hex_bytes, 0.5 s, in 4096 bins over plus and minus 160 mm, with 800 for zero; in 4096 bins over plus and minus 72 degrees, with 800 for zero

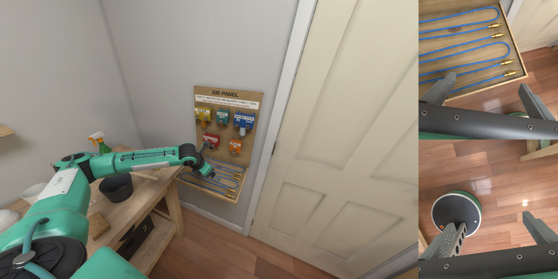R 536 363 4, 0 100 0, 90 0 -43, 110. L 7 512 515, 44 82 36, 64 -1 -77, 104. Base. Head 26 32. Camera 669, 0 52 85, 100 0 0

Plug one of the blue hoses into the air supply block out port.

8008008008008008000009C177AA687677A791BBD2800800800800800
